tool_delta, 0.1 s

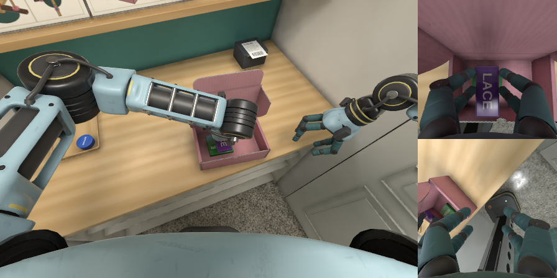R 290 466 266, -37 93 3, 81 34 -49, 54, tips 19 -35 131, 19 35 131, -19 35 131, -19 -35 131. L 36 487 313, -10 89 45, 98 0 21, 38, tips 19 27 131, 19 -28 131, -19 -28 131, -19 28 131. Base. Head 0 60. Camera 582, 0 86 50, 100 0 0

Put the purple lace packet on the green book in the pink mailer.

R500500500500500500501t499500500i500501500m500500500r500500500 L486500528500500500501t500501500i500500500m500509498r500489498
